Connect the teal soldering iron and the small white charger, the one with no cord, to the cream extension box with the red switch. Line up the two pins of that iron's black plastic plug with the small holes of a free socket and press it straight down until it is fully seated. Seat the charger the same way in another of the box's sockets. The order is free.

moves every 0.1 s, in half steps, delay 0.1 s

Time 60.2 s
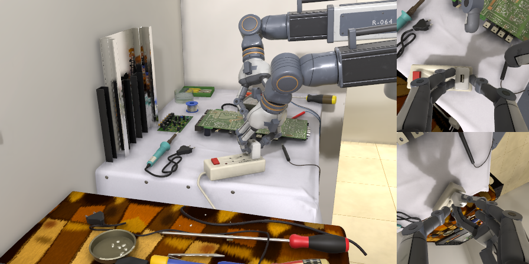C522 R538591495500581441582466453046t500468645i512531647m488531647e563540524 L536607479482587546595504531022t500519644i512480646m488480646e572549446

R483502504504502499500 L513426472497510505500
R463508510511504498500 L515406464492522515500
R432514517518506500500 L509402461487542528500t500501500m500499500
R409520522525508500500 L501406459483558537500t500502501i500499500
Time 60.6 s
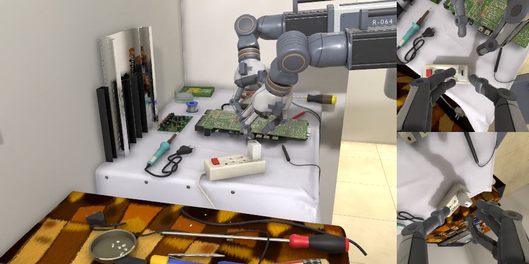C522 R532593497499584445581468450046t500467645i512531647m488531647e555540523 L538591473480587545597513519023t500520644i512479646m488479646e575534441

R398524525527508500500 L490408456478564540500t500503501
R398526525529510501500 L482408455476564542500t500503501m500499500
R398528523531510501500 L476410453476564540500i500499500
R400530524530510503500 L474410453475564537500
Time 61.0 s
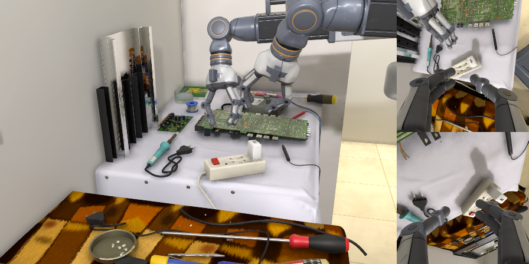C522 R512598502497592461577477441047t500467645i512531647m488531647e539540521 L535574465475587542589537475027t500522645i512478646m488478646e576521437

R409536520532510503500 L472410452473562537500
R425540515534510504500 L472410452473560537500
R455536508528508504500 L472414454473558535500
R484528500520506503500 L473422457474554531500
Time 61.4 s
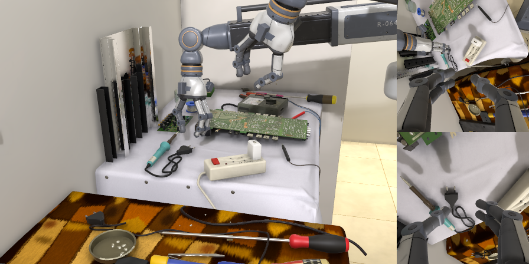C522 R492606507494598483573493432047t500467645i512531647m488531647e521544514 L529555454470587538555549432028t500523645i512478646m488478646e572505430

R500516500 L483442469480540522500
L490464479489526514500
L498482491494512507500
hold
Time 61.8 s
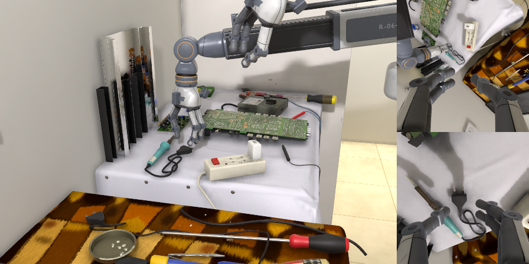C522 R489611508493599492571500430047t500467645i512531647m488531647e519547510 L524542447466587535521544413028t500523645i512478646m488478646e569494425

hold
L502498500
hold
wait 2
R495508503502502500500
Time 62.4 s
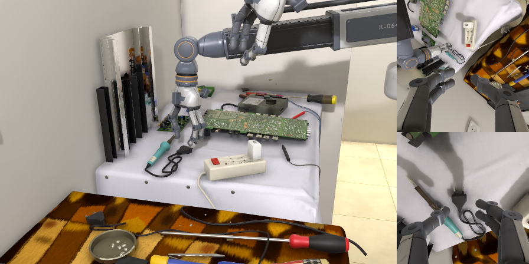C522 R489611508493599492571500430047t500467645i512531647m488531647e519547510 L524542447466587535521544412028t500523645i512478646m488478646e569494425

R490522508500504500500
R490532506500504500500
R496536501
R500528498
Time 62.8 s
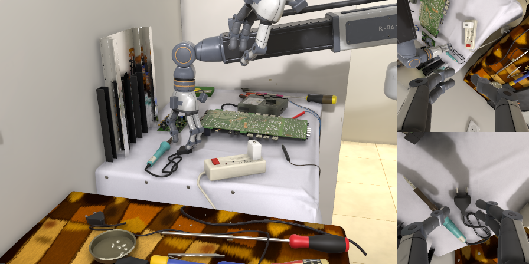C522 R487617509493599493569500428047t500467645i512531647m488531647e517553510 L524542447466587535521544412028t500523645i512478646m488478646e569494425

R502514499
R502506499
hold
hold
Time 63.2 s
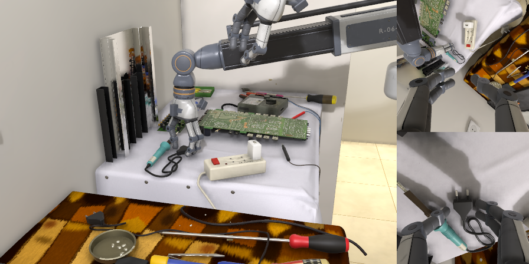C522 R487620509493599493569500428046t500467645i512531646m488531647e517555510 L524542447466587535521544412028t500523645i512478646m488478646e569494425

hold
Ri500501501
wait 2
R503498503t500501500m500499500
Rt500508499i500495500m500493499
R503496503t500520495i500486497m500485496
Rt500531488i500475493m500475492
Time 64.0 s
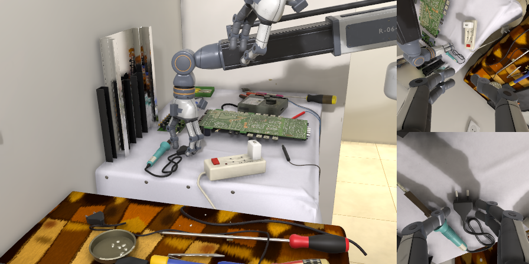C522 R487619509493599493569500428039t500472645i512529646m488527646e517555510 L524542447466587535521544412028t500523645i512478646m488478646e569494425

Rt500532485i500472491m500474491
Rt500528486i500469489m500480493
Rt500525488i500471489m500483494
Rt500520492i500475492m500488497
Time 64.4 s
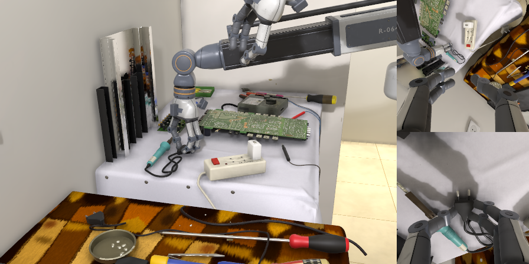C522 R488619509493599493569500428021t500482642i512525646m488516644e517555510 L524542447466587535521544412028t500523645i512478646m488478646e569494425

R502498500t500518493i500477493m500489497
hold
R502496500502500500500
R502488499510508502500t500523490i500475491m500487495
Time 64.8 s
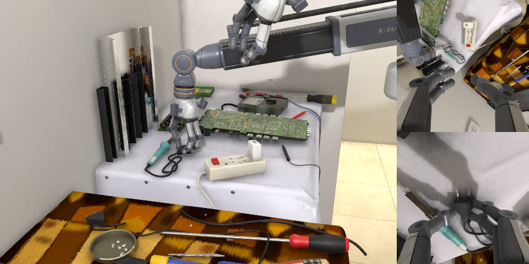C522 R488619509493599493569500428022t500480643i512524646m488516644e517555511 L524542447466587535521544412028t500523645i512478646m488478646e569494425

R505480495521518505500m500488495
R511468488537530509500t500520492i500478492m500490496
R514458483552540514500
R520454474557542522500t500521490i500476491m500488495
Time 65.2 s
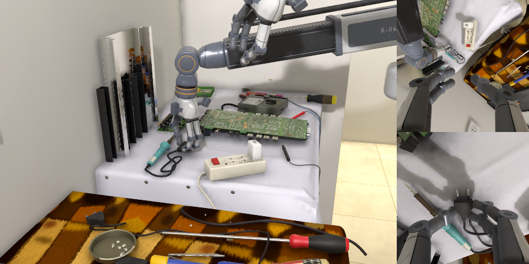C522 R488616509490599510559514421022t500480643i512524646m488515644e520552501 L524542447466587535521543412028t500523645i512478646m488478646e569494425

R529456466557538528500t500525488i500474490m500486494
R538460460556536534500t500528486i500471488m500483493
R544462455552534541500t500529485i500470487m500482492
R548466452546530548500t500530484i500468486m500480491
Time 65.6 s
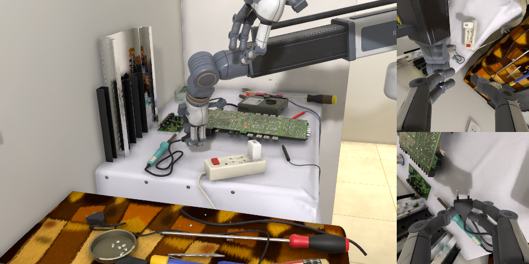C522 R495606501480579557524561424021t500481643i512524646m488515644e535554468 L524542447466587535521544412028t500523645i512478646m488478646e569494425

R549468450543526553500 L504498501
R551470450542522559500 L505508512498500500500
R551472450539518563500 L507522522497498497500
R550474452536510566500 L509538539494494492500
